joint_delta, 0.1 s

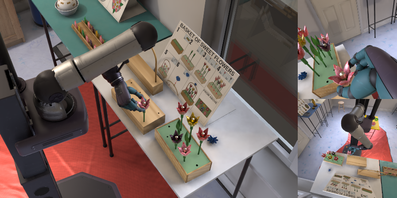R joints -2 75 39 116 88 -97 69, 399 26 983, 67 -38 -64, -49 -87 0, 25, tips 15 17 125, 15 71 125, 7 44 71, -10 40 63, -22 39 57. Torso joints 876. Base. Camera 10 -904 2284, 26 57 -78, 91 -41 0

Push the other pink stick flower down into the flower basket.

R543420527547520497460485t501505500i500497499m500500500r500500500l500500500 B500500500
